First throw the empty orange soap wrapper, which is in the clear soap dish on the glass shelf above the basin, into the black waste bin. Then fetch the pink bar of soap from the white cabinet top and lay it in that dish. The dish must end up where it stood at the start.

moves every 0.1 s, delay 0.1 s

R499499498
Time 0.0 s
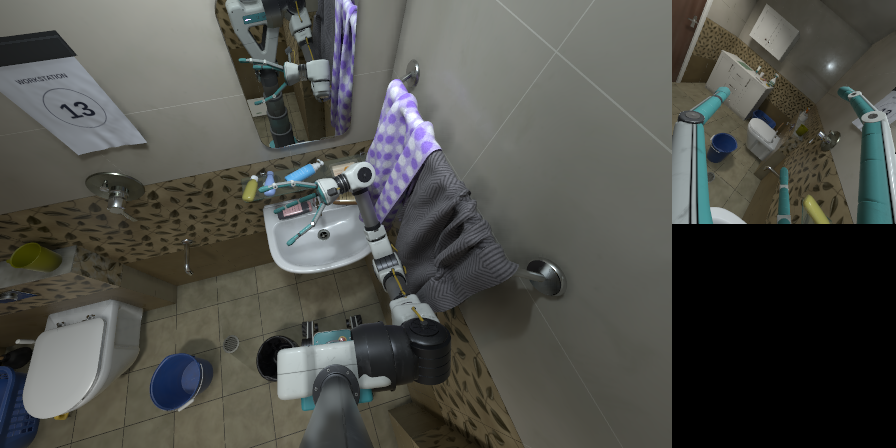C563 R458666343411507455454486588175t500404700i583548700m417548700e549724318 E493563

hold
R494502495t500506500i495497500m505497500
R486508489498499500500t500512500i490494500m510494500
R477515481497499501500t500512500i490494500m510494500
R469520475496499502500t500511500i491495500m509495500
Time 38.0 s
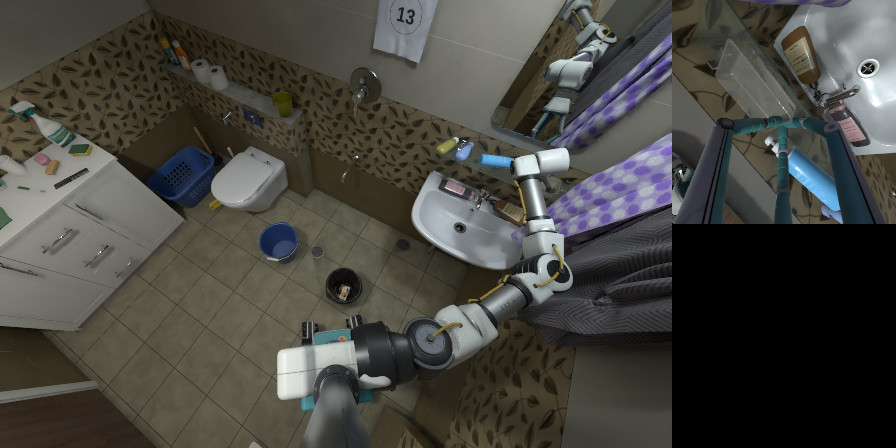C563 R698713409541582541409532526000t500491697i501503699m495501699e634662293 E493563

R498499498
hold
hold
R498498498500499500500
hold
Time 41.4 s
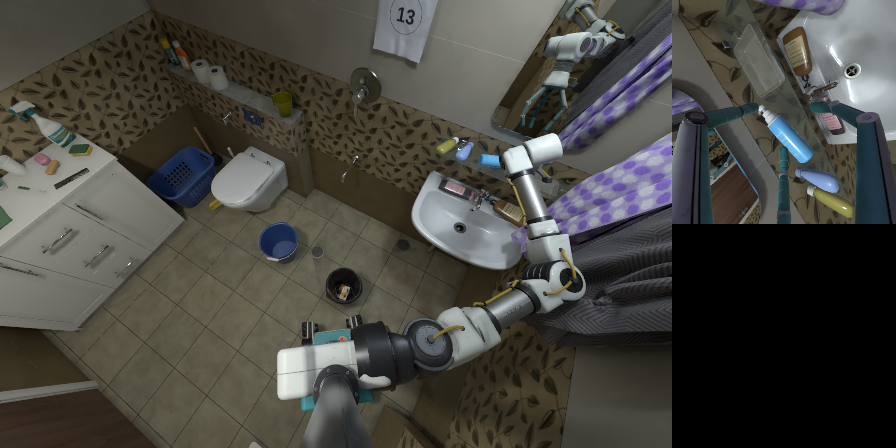C563 R675695407542581541410543508088t500450700i544526699m457525700e637659288 E493563

R432498501490483489500
R433505498490484490500
R434510496491485490500
R435515492492485490500
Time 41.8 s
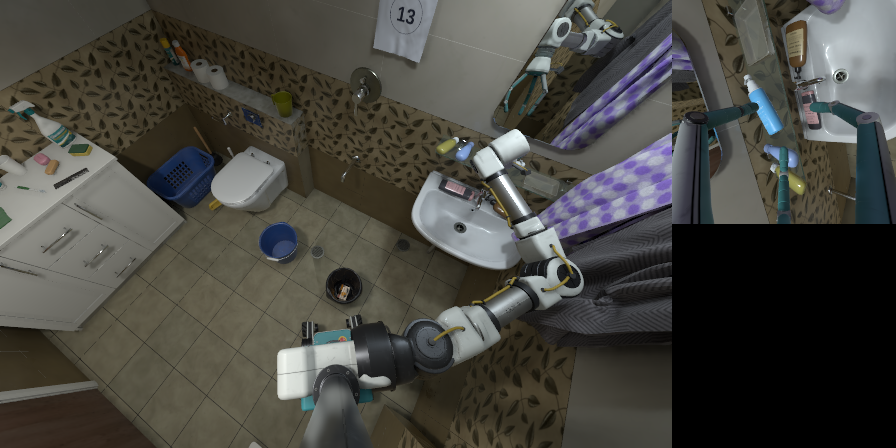C563 R653694408545580540417554486088t500450700i544526699m457525700e635659291 E493563

R436519489492486491500
R438521486492487492500
R440523482493488493500
R442526479493489493500
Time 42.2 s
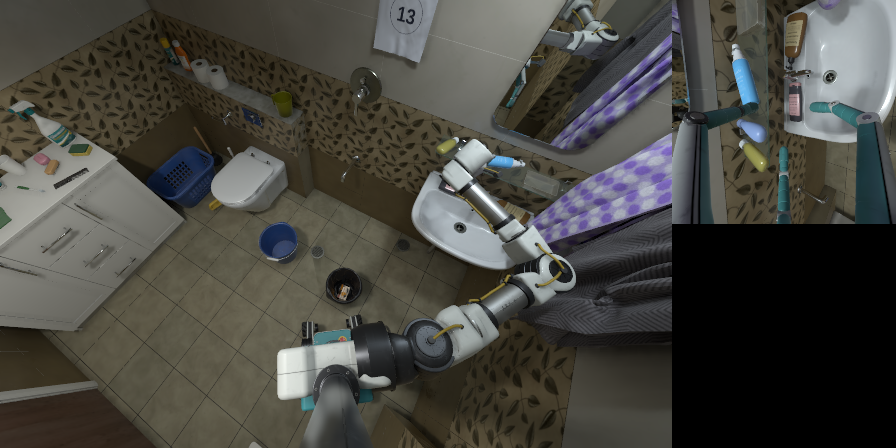C563 R632701405547578540427560468088t500450700i544526699m457525700e634662294 E493563

R444528475494490494500
R446530472495491494500e497507504
R449530470495492495500
R453529469496494496500
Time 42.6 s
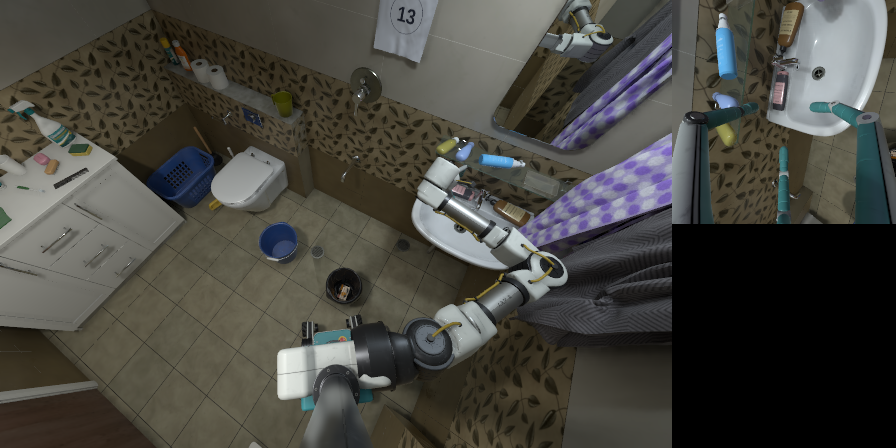C563 R613711397549577541436563456088t500450700i544526699m457525700e633665296 E493563

R459527470497495497500
R467523473497496498500
R474519477
R482512483
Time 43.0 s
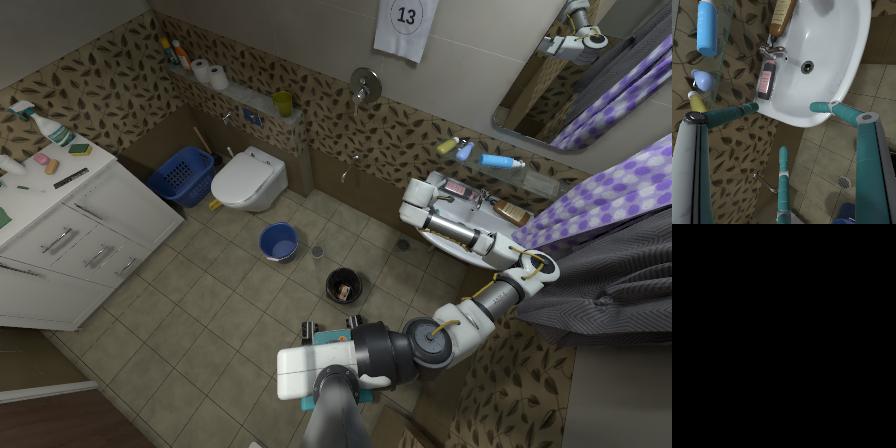C563 R601720389549577541441564450088t500450700i544526699m457525700e632668297 E493563

R489506490499499500500
R495501496
hold
R499499499
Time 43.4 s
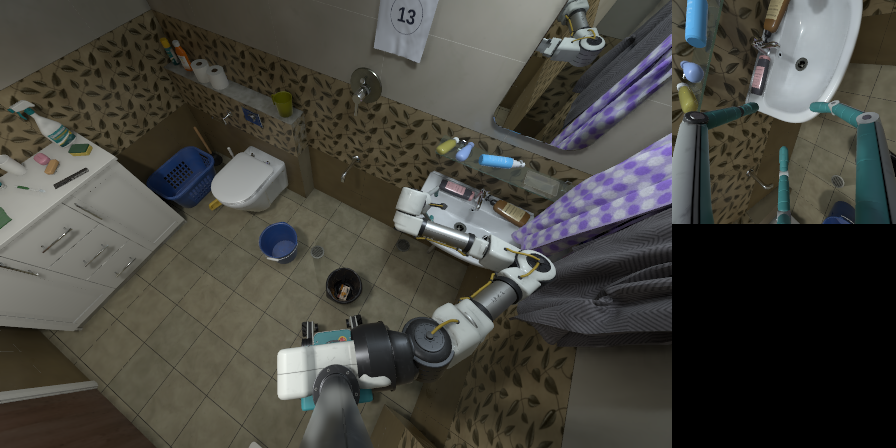C563 R597723385549577541442563448088t500450700i544526699m457525700e632669298 E493563

hold
hold
hold
hold
R500499499
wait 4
B497507504
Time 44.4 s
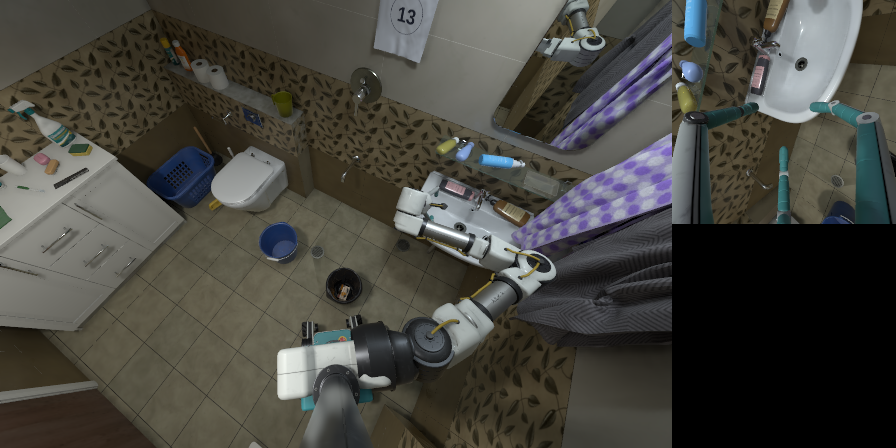C563 R597723385548577541442563448088t500450700i544526699m457525700e632669297 E493563

B492519510
B487532516
B483543521
B479551524
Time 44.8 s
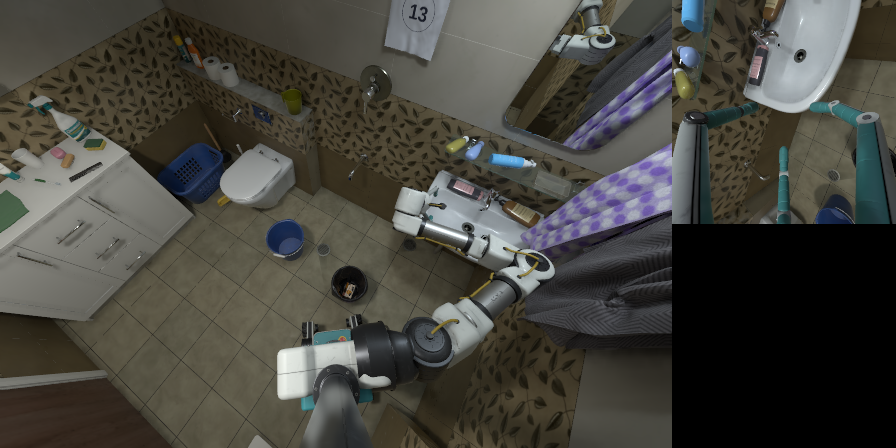C563 R593724384548578541442563448088t500450700i544526699m457525700e629669297 E493563

B477555527
B477554528
B478550526
B481544522
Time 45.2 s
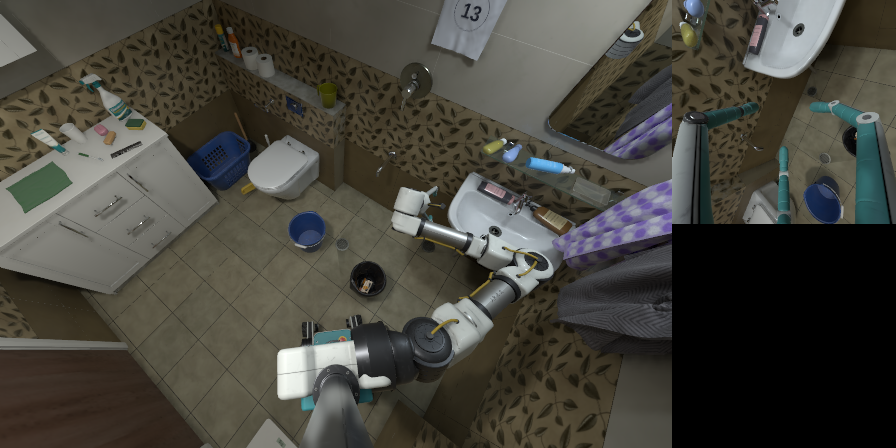C563 R596723385549577541443564448088t500450700i544526699m457525700e632669298 E493563

B485535518
B490524513
R504501500500500500500 B496511506
B501502502
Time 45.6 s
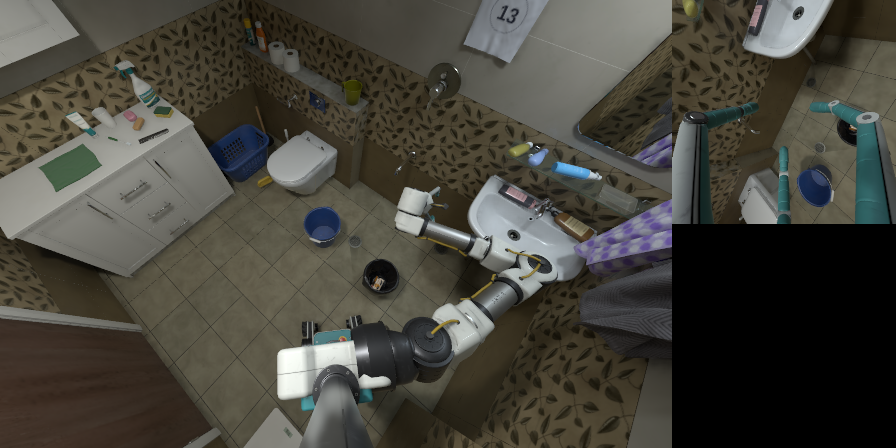C563 R600723385549577541443564448088t500450700i544526699m457525700e637669298 E493563

B505500503
B510502506
B515504508
B519506511
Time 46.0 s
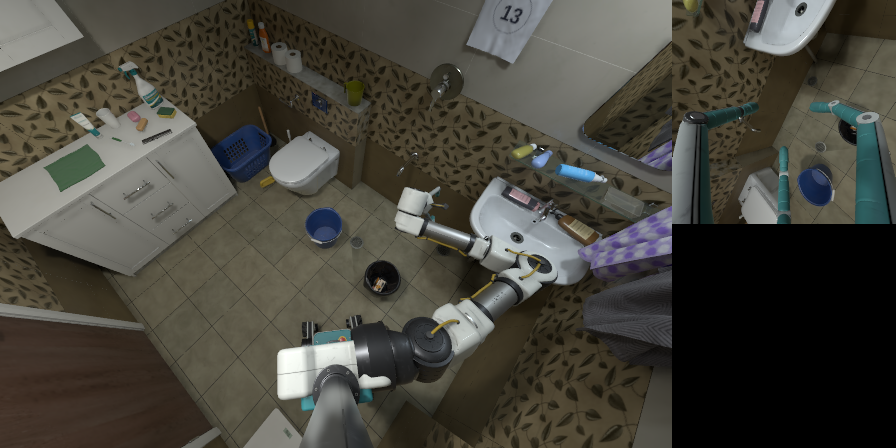C563 R598724385549577541442563448088t500450700i544526699m457525700e632669296 E493563

B523507514
R495497499 B527507516
B531507518
B535508521
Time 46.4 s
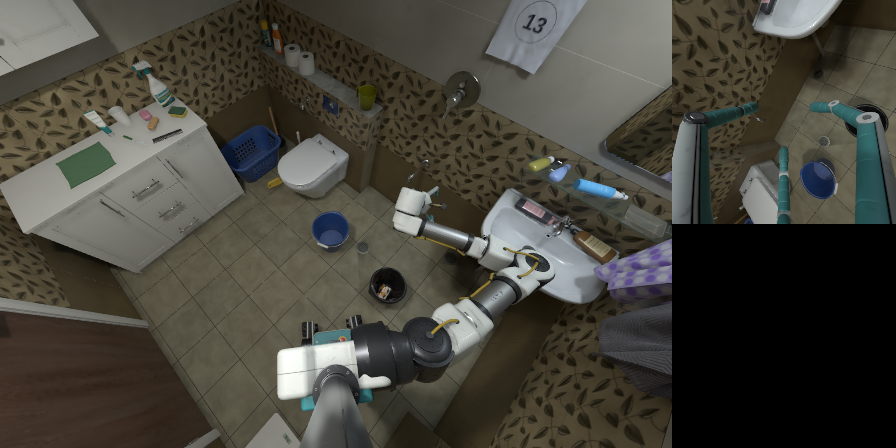C563 R596723385549577541443564448088t500450700i544526699m457525700e632669296 E493563

B539509523
B543510526
B546511528
B550512530
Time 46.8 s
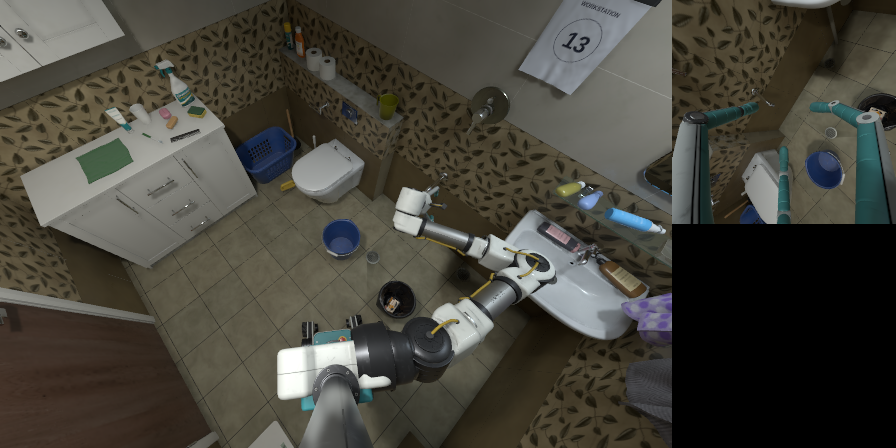C563 R596723385549577541443564448088t500450700i544526699m457525700e632669294 E493563

B553513532
B556514533
B558515535
B561516537
